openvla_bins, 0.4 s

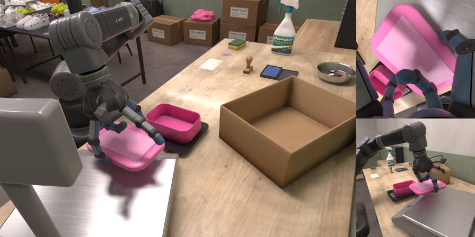R -127 52 609, 27 85 45, -81 -6 59, 78, tips 0 -114 128, 64 0 148, 0 -20 94, -65 0 148. Camera 1424, -5 -81 -58

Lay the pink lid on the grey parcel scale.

102 171 90 127 127 127 132 128 128 128 128 128 128 128 128 128 128 128 128
